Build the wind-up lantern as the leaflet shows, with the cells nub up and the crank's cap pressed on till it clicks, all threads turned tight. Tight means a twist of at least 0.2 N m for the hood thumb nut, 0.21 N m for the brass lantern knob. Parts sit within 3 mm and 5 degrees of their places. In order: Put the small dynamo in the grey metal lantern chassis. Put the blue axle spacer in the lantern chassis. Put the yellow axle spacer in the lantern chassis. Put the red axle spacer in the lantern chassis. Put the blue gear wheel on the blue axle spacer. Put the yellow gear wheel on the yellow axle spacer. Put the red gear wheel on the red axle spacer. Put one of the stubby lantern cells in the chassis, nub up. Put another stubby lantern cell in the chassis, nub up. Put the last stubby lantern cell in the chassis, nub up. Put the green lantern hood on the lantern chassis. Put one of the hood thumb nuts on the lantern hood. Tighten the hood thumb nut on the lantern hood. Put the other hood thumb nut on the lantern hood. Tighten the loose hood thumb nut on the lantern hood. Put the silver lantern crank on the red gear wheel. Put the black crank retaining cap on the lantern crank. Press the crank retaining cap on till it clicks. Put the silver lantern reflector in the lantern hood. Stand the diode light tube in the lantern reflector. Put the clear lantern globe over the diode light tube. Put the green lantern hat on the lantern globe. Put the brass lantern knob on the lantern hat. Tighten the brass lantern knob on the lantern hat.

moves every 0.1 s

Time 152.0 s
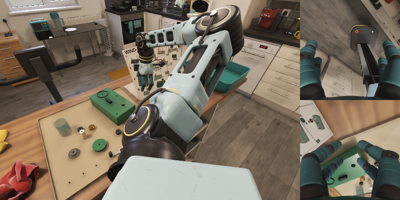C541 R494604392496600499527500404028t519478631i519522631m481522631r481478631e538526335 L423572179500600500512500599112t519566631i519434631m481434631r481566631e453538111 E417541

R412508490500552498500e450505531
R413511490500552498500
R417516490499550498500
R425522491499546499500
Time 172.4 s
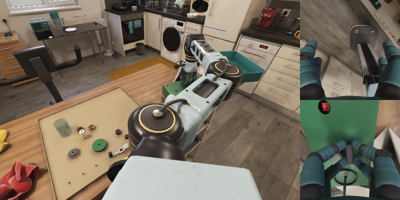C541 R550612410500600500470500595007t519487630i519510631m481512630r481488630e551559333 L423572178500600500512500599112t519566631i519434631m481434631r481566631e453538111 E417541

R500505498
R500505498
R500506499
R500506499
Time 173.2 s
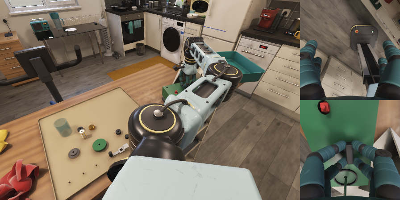C541 R550614410500600500470500595007t518486630i519510631m481512630r481488630e551559333 L423572179500600500512500599112t519566631i519434631m481434631r481566631e453538111 E417541

hold
R501499499
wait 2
R501497499
R500496499
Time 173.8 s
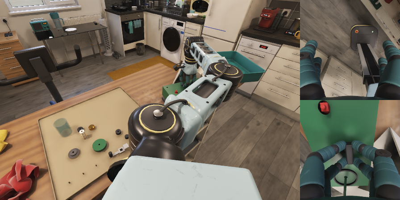C541 R550614409500600500470500595007t518486630i519510631m481512630r481488630e551559333 L423572179500600500512500599112t519566631i519434631m481434631r481566631e453538111 E417541

R500496499
hold
hold
hold
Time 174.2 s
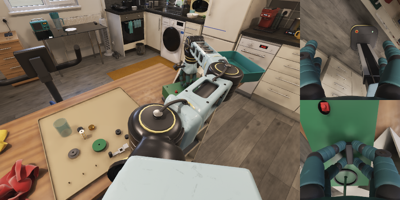C541 R550613409500600500470500595007t518486630i519510631m481512630r481488630e551559333 L423572178500600500512500599112t519566631i519434631m481434631r481566631e453538111 E417541

R500498499
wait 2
R499499498
R499500498
R500502498
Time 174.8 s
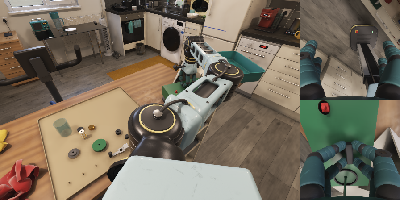C541 R550614409500600500470500595007t518486630i519510631m481512630r481488630e551559333 L423572178500600500512500599112t519566631i519434631m481434631r481566631e453538111 E417541

R500504499
R500506499
R500499499
hold
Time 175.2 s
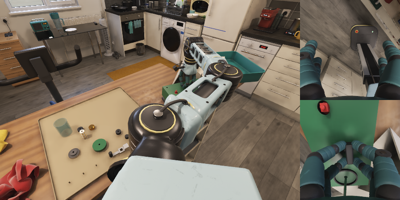C541 R550614410500600500470500595007t518486630i519510631m481512630r481488630e551559334 L423572179500600500512500599112t519566631i519434631m481434631r481566631e453538112 E417541

hold
hold
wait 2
Rt501522488
R500497499
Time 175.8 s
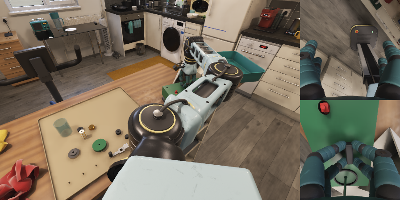C541 R550614409500600500470500595007t518486630i519510631m481512630r481488630e551559333 L423572179500600500512500599112t519566631i519434631m481434631r481566631e453538111 E417541

R500495499
hold
hold
R500497498
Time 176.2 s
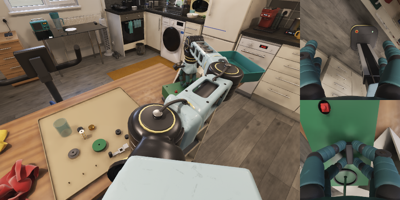C541 R550613409500600500470500595007t519487630i519510631m481512630r481488631e551559333 L423572178500600500512500599112t519566631i519434631m481434631r481566631e453538111 E417541

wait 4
R500499499
R500501499
R500503499
R500505499
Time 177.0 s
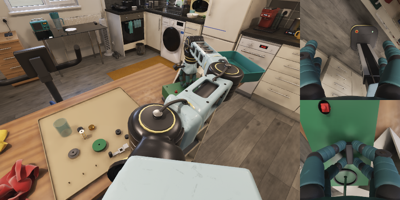C541 R550613409500600500470500595007t519487630i519510631m481512630r481488631e551559333 L423572178500600500512500599112t519566631i519434631m481434631r481566631e453538111 E417541

R500505499
R501506499
R501498499
hold
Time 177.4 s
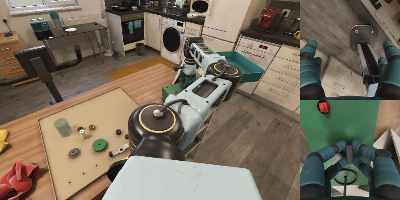C541 R550615410500600500470500595007t519487630i519510631m481512630r481488630e551559334 L423572179500600500512500599112t519566631i519434631m481434631r481566631e453538112 E417541

hold
hold
hold
hold
R500497498
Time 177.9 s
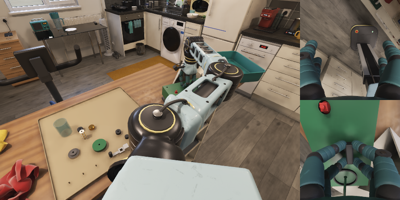C541 R550614410500600500470500595007t519487630i519510631m481512630r481488630e551559333 L423572179500600500512500599112t519566631i519434631m481434631r481566631e453538111 E417541

R500495498
hold
hold
hold
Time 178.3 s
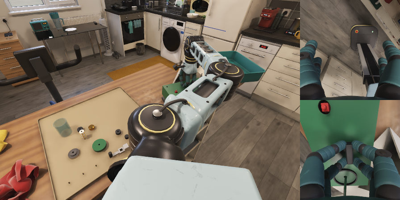C541 R550613409500600500470500595007t519487630i519510631m481512630r481488631e551558333 L423572178500600500512500599112t519566631i519434631m481434631r481566631e453538111 E417541

R500498499
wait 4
R501499499
hold
R501502499
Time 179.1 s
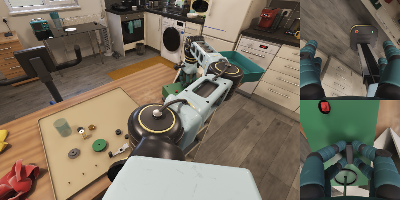C541 R550613409500600500470500595007t519487630i519510631m481512630r481488631e551558333 L423572178500600500512500599112t519566631i519434631m481434631r481566631e453538111 E417541

R501504499
R501506499
R500506499
R500498499
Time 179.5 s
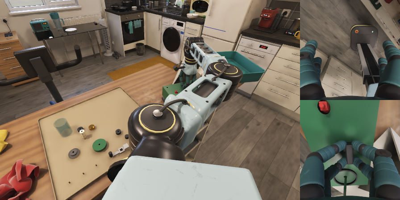C541 R550615410500600500470500595007t519487630i519510631m481512630r481488630e551559334 L423572179500600500512500599112t519566631i519434631m481434631r481566631e453538112 E417541

hold
hold
hold
hold
hold
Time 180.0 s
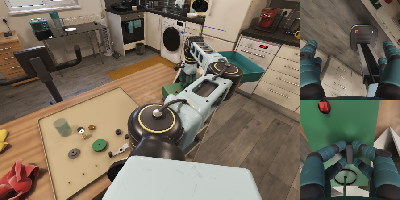C541 R550614410500600500470500595007t519487630i519510631m481512630r481488630e551558333 L423572179500600500512500599112t519566631i519434631m481434631r481566631e453538111 E417541

R501497498
R500496499
R500496499
R500496499
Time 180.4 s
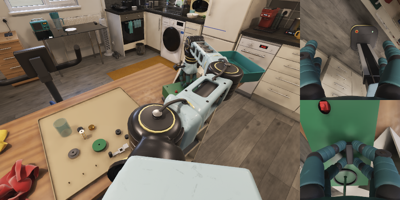C541 R550613410500600500470500595007t519487630i519510631m481512630r481488631e551558333 L423572178500600500512500599112t519566631i519434631m481434631r481566631e453538111 E417541

hold
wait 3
R500499498
hold
R500501497
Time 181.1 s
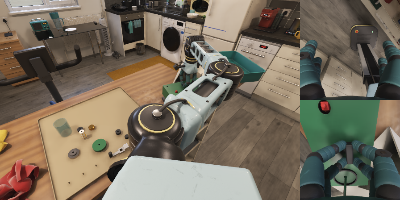C541 R550613409500600500470500595007t519487630i519510631m481512630r481488631e551558333 L423572178500600500512500599112t519566631i519434631m481434631r481566631e453538111 E417541

R500503498
R500505498
R500506498
R500498499
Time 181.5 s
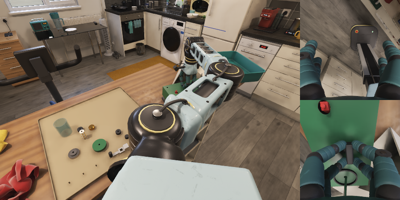C541 R550614409500600500470500595007t519487630i519510631m481512630r481488630e551559333 L423572178500600500512500599112t519566631i519434631m481434631r481566631e453538111 E417541

hold
hold
hold
hold
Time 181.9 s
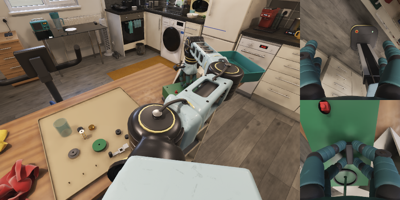C541 R550614409500600500470500595007t519487630i519510631m481512630r481488630e551558333 L423572178500600500512500599112t519566631i519434631m481434631r481566631e453538111 E417541

hold
R500497498
R500495498
hold
hold
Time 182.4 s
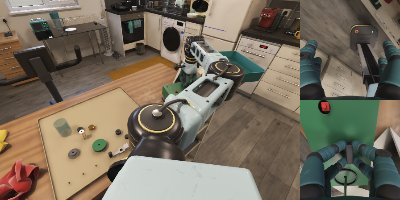C541 R550613409500600500470500595007t519487630i519510631m481512630r481488630e551558332 L423572178500600500512500599112t519566631i519434631m481434631r481566631e453538111 E417541

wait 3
R500499499
R500499500
R500501500
R500504500
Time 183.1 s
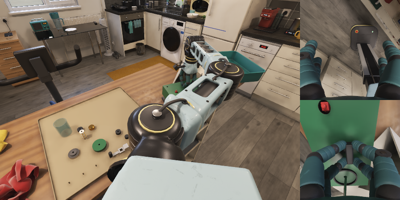C541 R550613409500600500470500595007t519487630i519510631m481512630r481488631e551558333 L423572178500600500512500599112t519566631i519434631m481434631r481566631e453538111 E417541

R499506499t500521490
R500506499
R500498499
hold
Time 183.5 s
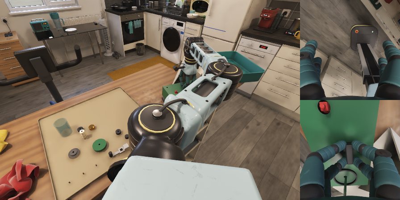C541 R550614410500600500470500595007t519487630i519510631m481512630r481488630e551558334 L423572179500600500512500599112t519566631i519434631m481434631r481566631e453538111 E417541

hold
hold
hold
hold
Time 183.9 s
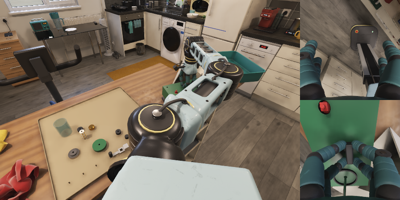C541 R550614410500600500470500595007t519487630i519510631m481512630r481488631e551558333 L423572179500600500512500599112t519566631i519434631m481434631r481566631e453538111 E417541

R500497499
R500495499
hold
hold
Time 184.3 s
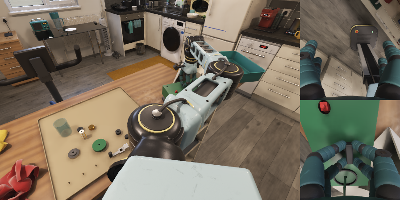C541 R550613410500600500470500595007t519486630i519510631m481512630r481488631e551558333 L423572178500600500512500599112t519566631i519434631m481434631r481566631e453538111 E417541

hold
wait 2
R500499498
R500500497
R500502497
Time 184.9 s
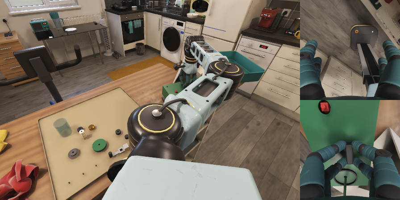C541 R550613409500600500470500595007t519486630i519510631m481512630r481488631e551558333 L423572178500600500512500599112t519566631i519434631m481434631r481566631e453538111 E417541

R500503498
R500505498
R500505499
R500499499
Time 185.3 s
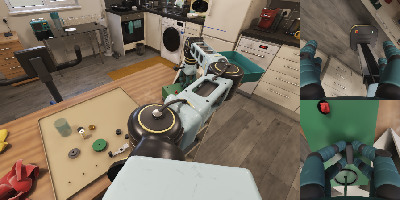C541 R550614409500600500470500595007t519487630i519510631m481512630r481488630e551558333 L423572179500600500512500599112t519566631i519434631m481434631r481566631e453538112 E417541

hold
hold
hold
hold
hold
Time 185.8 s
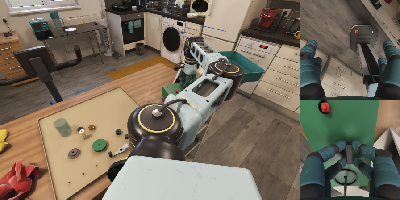C541 R550614409500600500470500595007t519486630i519510631m481512630r481488631e551558333 L423572179500600500512500599112t519566631i519434631m481434631r481566631e453538111 E417541

R500497499
R500495499
hold
hold
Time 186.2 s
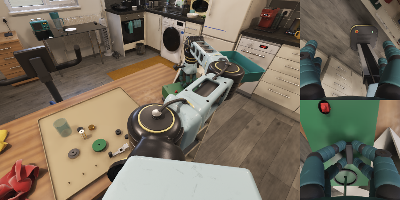C541 R550613409500600500470500595007t519486630i519510631m481512630r481488631e551558333 L423572178500600500512500599112t519566631i519434631m481434631r481566631e453538111 E417541

hold
hold
hold
R500486499
R500474499
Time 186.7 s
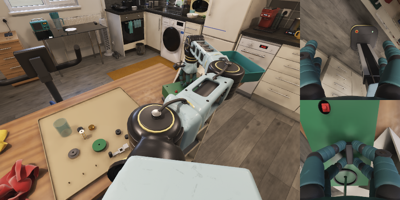C541 R550613409500600500470500595007t519486630i519510631m481512630r481488631e551557333 L423572178500600500512500599112t519566631i519434631m481434631r481566631e453538111 E417541

R500463498
R500459498
R500458498
R500457499
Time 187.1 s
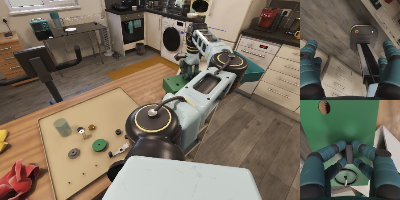C541 R550599409500600500470500595007t519486630i519510631m481512630r481488631e551552333 L423572178500600500512500599112t519566631i519434631m481434631r481566631e453538111 E417541

R500457499
R500457499
R500458498e492485505
R500458498
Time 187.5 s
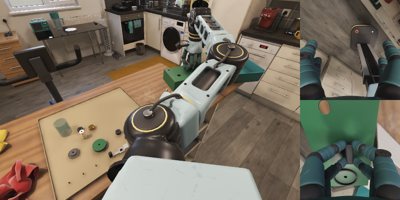C541 R550585409500600500470500595007t519486630i519510631m481511630r481488631e549546334 L423572178500600500512500599112t519566631i519434631m481434631r481566631e453538111 E417541

R500458499
R500458499
R500460499
R500464498
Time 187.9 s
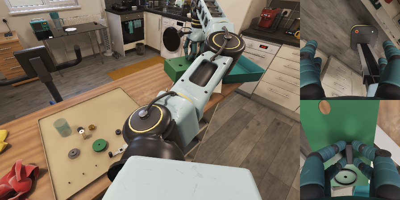C541 R550574409500600500470500595007t519486630i519510631m481511630r481488631e545540336 L423572178500600500512500599112t519566631i519434631m481434631r481566631e453538111 E417541

R500475498
R500486499
hold
hold
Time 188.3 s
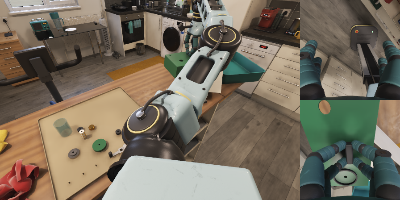C541 R550568409500600500470500595007t519486630i519510631m481511630r481488631e542537337 L423572178500600500512500599112t519566631i519434631m481434631r481566631e453538111 E417541

hold
hold
R491493494500494499500
R480489491500487499500e506492492
R461487484500475500500e511491487
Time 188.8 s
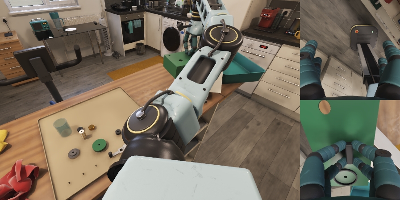C541 R549567409500600500467500595007t519486630i519510631m481511630r481488631e543536336 L423572178500600500512500599112t519566631i519434631m481434631r481566631e453538111 E417541

R446489478500465500500e512487484
R433493473499457501500e511491485
R427497470499453501500
R425501468499452501500
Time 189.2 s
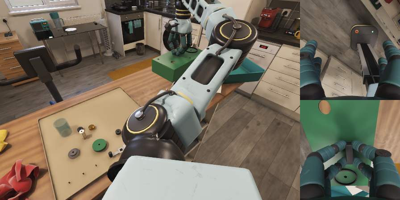C541 R529564402501600500430500572007t519486630i519510631m481511630r481488631e547533331 L423572178500600500512500599112t519566631i519434631m481434631r481566631e453538111 E417541

R425505468499451501500
R426509467499450501500
R427513467499450501500e494511511
R428519467499451501500e491513514
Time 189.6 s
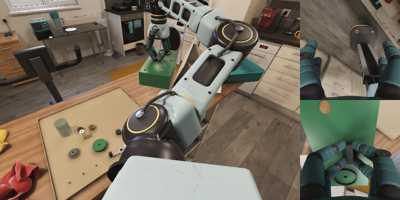C541 R505567392501600500403501525007t519486630i519510631m481511630r481488631e547534332 L423572179500600500512500599112t519566631i519434631m481434631r481566631e453538111 E417541

R430525468499452501500e488508514
R434534469499454501500e486503513
R440543471499457501500e485505514
R448552474499462501500e486509514
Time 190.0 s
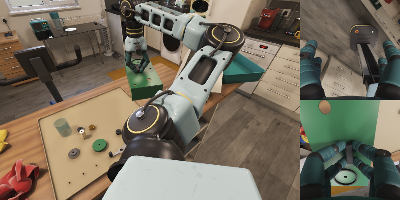C541 R484577383501600500403501475007t519486630i519510631m481511630r481488631e543536337 L423572179500600500512500599112t519566631i519434631m481434631r481566631e453538111 E417541

R457560478499468501500e487512514
R467565483500475501500e487512513
R477566487500482501500e490511510
R486559491500489501500e492509508
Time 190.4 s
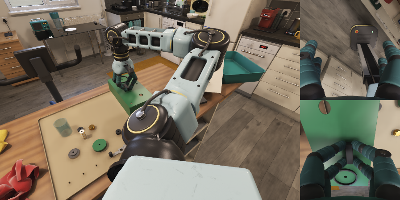C541 R472597378501600500415501447007t519486630i519510631m481511630r481488631e538540341 L423572178500600500512500599112t519566631i519434631m481434631r481566631e453538111 E417541

R493548494500494501500e494507506
R497535496500497501500
R500525498
R501522498
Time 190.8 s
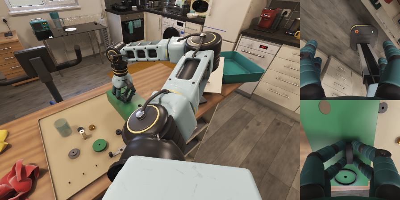C541 R470611376501600499419500442007t519486630i519510631m481511630r481488631e536542343 L423573178500600500512500599112t519566631i519434631m481434631r481566631e453538111 E417541

R501522498
R501523499
R501521499
R501514499
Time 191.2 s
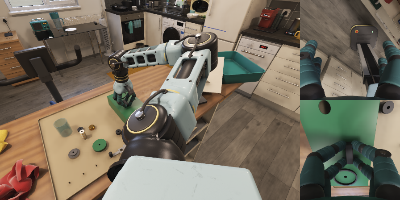C541 R470619376500600499419500442007t519486630i519510631m481511630r481488631e535542344 L423573179500600500512500599112t519566631i519434631m481434631r481566631e453538111 E417541

hold
hold
hold
hold
R501499499
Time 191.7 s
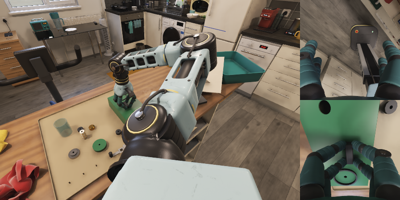C541 R470621376500600500419500442007t519486630i519510631m481511630r481488631e535542344 L423573179500600500512500599112t519566631i519434631m481434631r481566631e453538111 E417541

R501501499
R501503499
R501504499t500522489m500464474r500535477
R501505499
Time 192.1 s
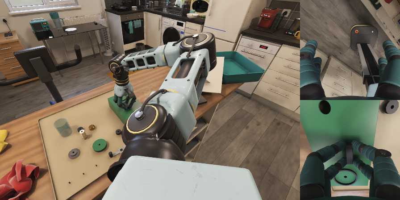C541 R470622376500600500419500442007t519486630i519510631m481511630r481488631e534543344 L423573179500600500512500599112t519566631i519434631m481434631r481566631e453538111 E417541

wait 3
R501500499t500517492i500472483m500471482r500528484
Rt500506498i500490496m500489496r500510496
Rt500499500i500501500m500501500r500499500
Rt500497500i500503500m500503500r500497500
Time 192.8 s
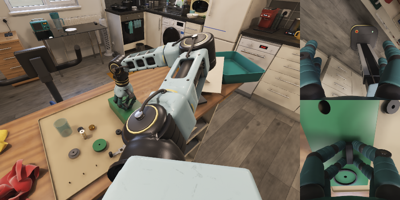C541 R470623376500600500419500442010t519485630i519511631m481513631r481487631e534543345 L423573179500600500512500599112t519566631i519434631m481434631r481566631e453538111 E417541

Rt500496500i500505500m500505500r500496500
hold
Rr500497500
Rt500501500r500497500
R501498499i500502500r500497500
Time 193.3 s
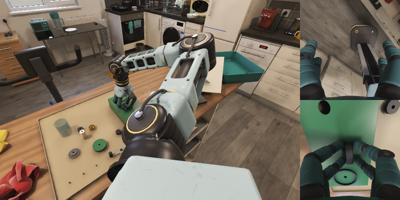C541 R470623376500600500419500442017t519481630i519515631m481517631r481484630e534543345 L423573179500600500512500599112t519566631i519434631m481434631r481566631e453538111 E417541

R501485499i500502500
R501468499r500499500e507497495
R501451499t500499500i500504500m500502500r500499500e510496493
R501440499t500498500e509498494
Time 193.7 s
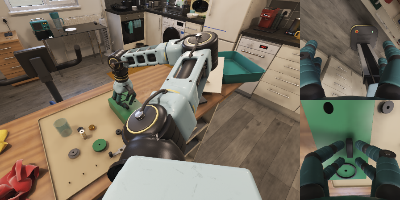C541 R470615376500600500419500442018t519483630i519517631m481518631r481481631e536542343 L423572178500600500512500599112t519566631i519434631m481434631r481566631e453538111 E417541

R501436499r500499500
R501436499m500501500
R501443499t500499500
R501453499t500499500
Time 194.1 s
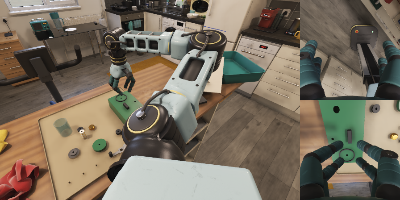C541 R470596376500600500419500442023t519481630i519520631m481519631r481481631e538540342 L423572179500600500512500599112t519566631i519434631m481434631r481566631e453538111 E417541

R501469499t500499500
Rt500500501m500501500
hold
hold
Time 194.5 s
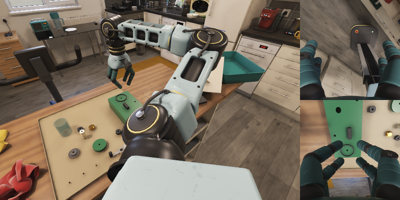C541 R470588376500600500419500442023t519480631i519520631m481520631r481481631e537539342 L423572179500600500512500599112t519566631i519434631m481434631r481566631e453538111 E417541

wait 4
R501500500
hold
hold
hold
R502498499 L501499499
R502494499e501497500 L501495499e500495500
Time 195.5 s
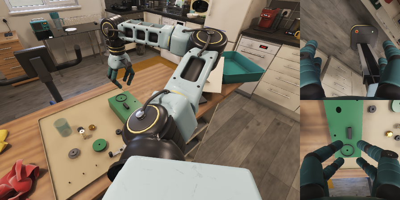C541 R470588377500600500419500442023t519480631i519520631m481520631r481481631e537539342 L423572179500600500512500599112t519566631i519434631m481434631r481566631e453538111 E417541

R502486499e500488500 L501486499e500487500
R501476499e500480500 L501477499e500478500
R501469499e499474500 L501469499e500473501
R501468499e499474500 L502469499e499473501
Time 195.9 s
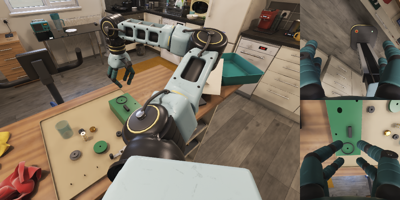C541 R470587377500600500419500442023t519480631i519520631m481520631r481481631e537538342 L423572179500600500512500599112t519566631i519434631m481434631r481566631e453537111 E417541

R501471499e500475500 L502471499e499474500
R501474499e500474500 L501475499e500474500
R501480499e501475500 L501481499e501476499
hold
